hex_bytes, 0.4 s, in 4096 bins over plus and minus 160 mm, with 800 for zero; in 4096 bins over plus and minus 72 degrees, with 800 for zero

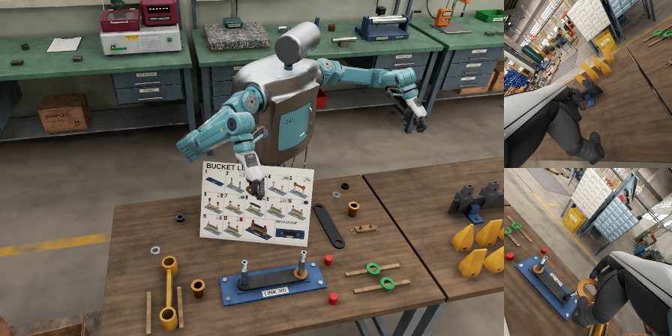R 20 777 859, 0 100 0, 33 0 -95, 26, tips 17 19 106, 16 75 107, 7 45 64. L 704 845 1358, 0 100 0, -61 0 79, 33, tips 15 -14 109, 15 -80 110, 7 -44 74. Base. Camera 1118, 1 62 79, 100 -2 0

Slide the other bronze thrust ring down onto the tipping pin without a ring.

800800800800800800E36800800800800800800800800800800800800800800800A8C80080080080080080080080080065A31B800
